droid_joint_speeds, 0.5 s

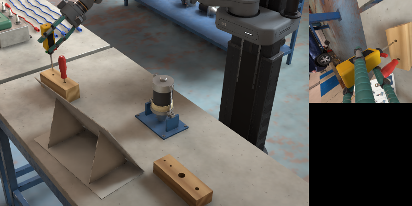R joints 54 -17 67 54 71 26 -39, 794 -467 1038, 82 -14 -55, -55 -40 -73, 59. Torso joints 836. Base. Camera 1743 1046 1953, -60 -56 -57, -69 72 2

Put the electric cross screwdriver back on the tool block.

[0.11, -0.15, 0.04, 0.00, 0.26, -0.08, -0.16, 0.61, 0.000, 0.000, 0.000, 0.000]
